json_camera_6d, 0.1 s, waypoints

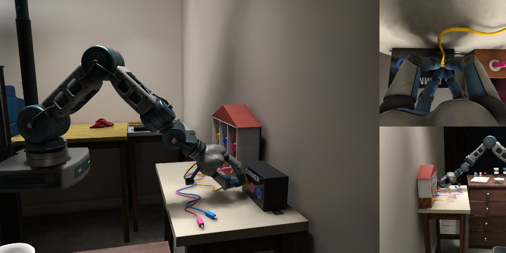R 159 166 885, 79 55 28, 24 -69 68, 9, tips 0 -18 155, 17 0 156, 0 10 157, -7 0 157. Base. Camera 371, 0 -99 -17
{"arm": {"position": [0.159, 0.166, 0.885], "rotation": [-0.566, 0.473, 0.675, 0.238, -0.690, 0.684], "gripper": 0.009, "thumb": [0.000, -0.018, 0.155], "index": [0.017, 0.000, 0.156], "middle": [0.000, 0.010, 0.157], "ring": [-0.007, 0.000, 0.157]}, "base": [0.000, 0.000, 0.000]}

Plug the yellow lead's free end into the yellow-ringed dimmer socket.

{"arm": {"position": [0.172, 0.164, 0.891], "rotation": [-0.524, 0.504, 0.687, 0.185, -0.720, 0.669], "gripper": 0.000, "thumb": [0.000, 0.004, 0.142], "index": [-0.017, -0.002, 0.132], "middle": [0.000, -0.028, 0.126], "ring": [0.030, 0.000, 0.126]}, "base": [0.000, 0.000, 0.000]}
